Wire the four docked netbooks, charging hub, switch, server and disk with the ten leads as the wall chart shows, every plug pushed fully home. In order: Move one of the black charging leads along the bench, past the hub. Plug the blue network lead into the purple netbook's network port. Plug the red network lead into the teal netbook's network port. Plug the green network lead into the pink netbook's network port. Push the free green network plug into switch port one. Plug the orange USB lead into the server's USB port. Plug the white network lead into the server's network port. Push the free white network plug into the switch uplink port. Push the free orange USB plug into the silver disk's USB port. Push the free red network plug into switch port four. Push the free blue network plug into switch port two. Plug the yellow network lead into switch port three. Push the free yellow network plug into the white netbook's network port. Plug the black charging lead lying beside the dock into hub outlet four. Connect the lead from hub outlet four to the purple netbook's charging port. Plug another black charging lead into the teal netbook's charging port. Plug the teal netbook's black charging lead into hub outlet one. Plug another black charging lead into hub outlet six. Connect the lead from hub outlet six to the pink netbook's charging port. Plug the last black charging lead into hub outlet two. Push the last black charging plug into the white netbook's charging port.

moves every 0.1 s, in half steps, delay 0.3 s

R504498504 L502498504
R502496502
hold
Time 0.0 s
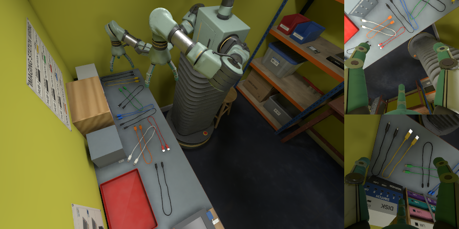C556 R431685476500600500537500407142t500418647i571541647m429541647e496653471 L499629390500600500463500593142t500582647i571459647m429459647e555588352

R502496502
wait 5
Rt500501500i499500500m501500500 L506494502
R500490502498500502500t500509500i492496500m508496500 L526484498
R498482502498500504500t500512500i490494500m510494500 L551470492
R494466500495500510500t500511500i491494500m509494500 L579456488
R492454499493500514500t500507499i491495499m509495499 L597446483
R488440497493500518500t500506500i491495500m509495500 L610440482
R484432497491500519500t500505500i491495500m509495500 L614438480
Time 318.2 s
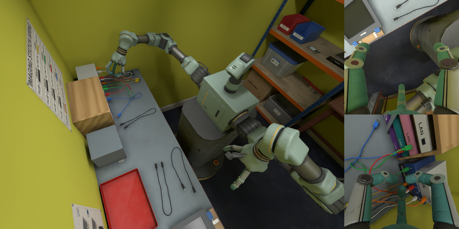C556 R424686447459582459411474537018t500483633i515509633m485509633e504657509 L580650292500600500452500587142t500582647i571459647m429459647e634627267

R533554374502464500500
R527568382502466500500
R521582403502470500500e456500445
R515588429502476500500
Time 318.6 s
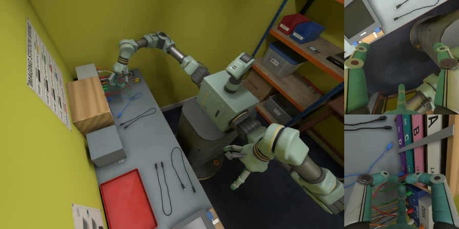C556 R431690426468583454405473516018t500483633i515509633m485509633e499653503 L580650292500600500452500587142t500582647i571459647m429459647e634627267

R509584459500482500500
R506576478500486500500
R503560492500490500500
R502546498
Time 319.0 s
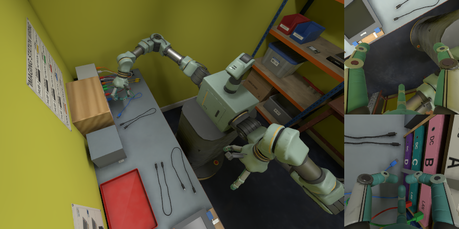C556 R435703408477584451404473499018t500483633i515509633m485509633e491652494 L580650292500600500452500587142t500582647i571459647m429459647e634627267

R500528500500496502500
hold
hold
hold
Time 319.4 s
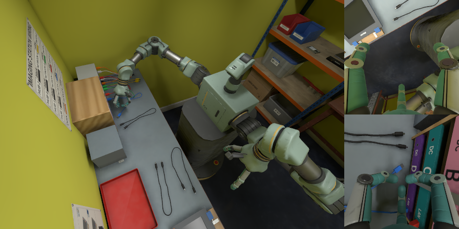C556 R435714406480584449404473493018t500483633i515509633m485509633e489656491 L580650292500600500452500587142t500582647i571459647m429459647e634627267

hold
hold
hold
R502498502
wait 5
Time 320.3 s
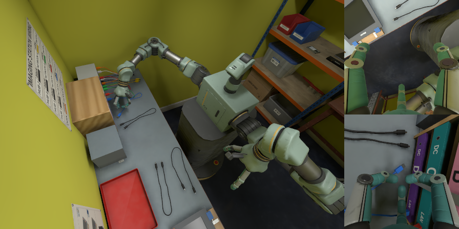C556 R435717406480584449404472491018t500483633i515509633m485509633e489657492 L580650292500600500452500587142t500582647i571459647m429459647e634628267

R501516492500502500500
R499534484
R497550480500504498500
R497554480
R497550484
R499542488
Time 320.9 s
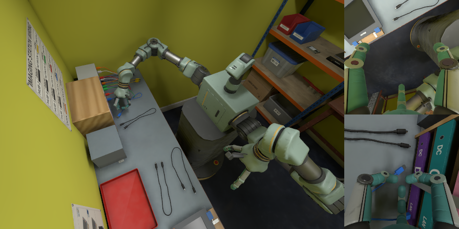C556 R435720404480584449404472492018t500483633i515509633m485509633e488658491 L580650292500600500452500587142t500582647i571459647m429459647e634627267

R500534496
R502524498
R502514500
hold
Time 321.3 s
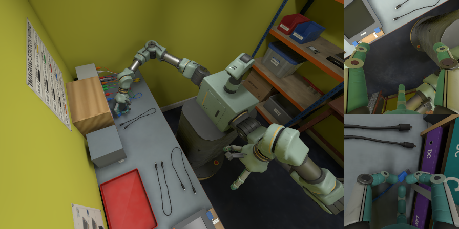C556 R434728401480584450404473493018t500483633i515509633m485509633e486661487 L580650292500600500452500587142t500582647i571459647m429459647e634627267

R502506500500502500500m500499500
Rt500504500i496498500m503497500
Ri496497500m504497500
Rt500505500i496497500
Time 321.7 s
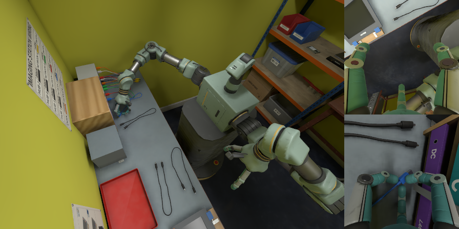C556 R434730401480584449404473493018t500483632i515509633m485509633e485662487 L580650292500600500452500587142t500582647i571459647m429459647e634627267

Rt500504500i500499500m504497500
Rt500499500m504497500
Rt500501499i497498498m502498498
Rt500503497i494497496m504497496
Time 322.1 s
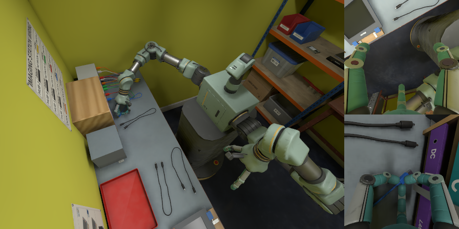C556 R434730401479584449404473494011t500487633i512507633m489507633e485662487 L580650292500600500452500587142t500582647i571459647m429459647e634628267

hold
Ri495498498
R502502500i498499500
R502500500
R502498500
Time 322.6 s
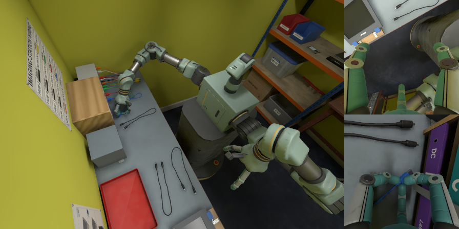C556 R434730401479584449404473494009t500487632i510506630m490507632e485662487 L580650292500600500452500587142t500582647i571459647m429459647e634628267

R502496500
R502492500i500499501m503496497
R502488500
R502480500t500502499i500500501m502498498e500488498
R502474500m501498499e502484500
R502466502t500501500i499500500m501499500
R502460500
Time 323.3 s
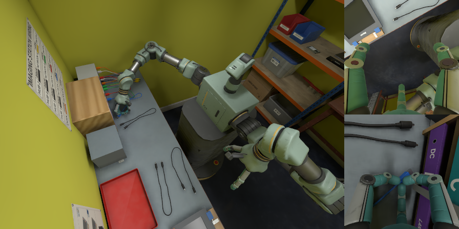C556 R434730401480584450404473494007t500488631i510505631m491505631e485662487 L580650292500600500452500587142t500582647i571459647m429459647e634627267

R502460500i499499499
R502462500
R502474502i499499500
Rt500502499
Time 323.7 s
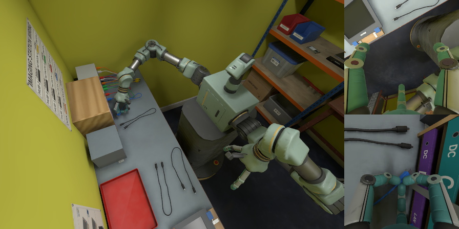C556 R434724401480584450404473494006t500489632i509506631m491505632e486659487 L580650292500600500452500587142t500582647i571459647m429459647e634627267

R502492500
Rm502498499
R502496500i498499499
hold
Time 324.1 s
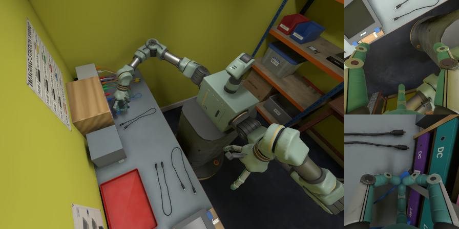C556 R434721401480584450404473494006t500489632i509505631m491505632e486657488 L580650292500600500452500587142t500582647i571459647m429459647e634627267

hold
R511470513500504502500t500504498i496498497m505497496
R520442528498508502500t500506496i494496495m508495494
R526414550496516504500
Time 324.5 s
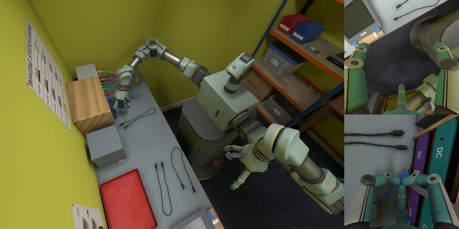C556 R434721401480584450404473494005t500489632i508505631m491505632e486657488 L580650292500600500452500587142t500582647i571459647m429459647e634627267

R527400568496524504500t500506497i496498498
R522398588494532506500m508495494
R515404601494536506500t500506496i495497497
R504418613494538506500t500507495i494496496m510493492
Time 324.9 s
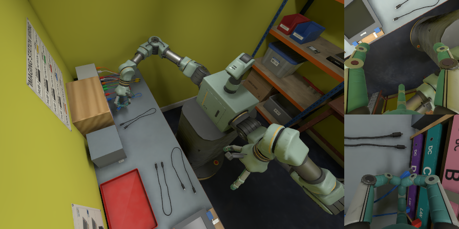C556 R436714405477583450404472498002t500490631i506503629m492506632e490656493 L580650292500600500452500587142t500582647i571459647m429459647e634627267

R493430620494540506500t500508495i492496495m511492491
R483448625493542508500t500509494i492495494m512492490
R473464628493544508500
R463488630495544508500i492495494
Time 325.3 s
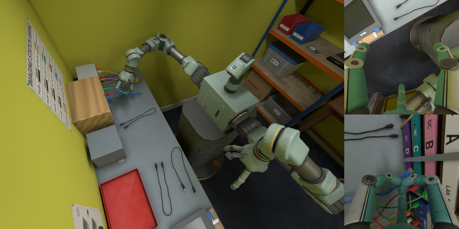C556 R438697423463580453407469520001t500490632i505503629m492506632e500657505 L580650292500600500452500587142t500582647i571459647m429459647e634627267

R451508625495542510500
R440530612497538510500t500506496i495497497m509494493
R431546591497536508500
R428558555500530506500
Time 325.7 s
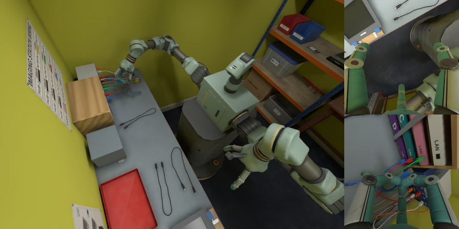C556 R433692444449577460416467543001t500491632i505503629m492506632e510664514 L580650292500600500452500587142t500582647i571459647m429459647e634627267

R428564521500526506500t500507495i494497496m510493492
R434558495t500508494i493496495m511493491
R443548484500510504500t500509494i492495494m512492490
R455536481
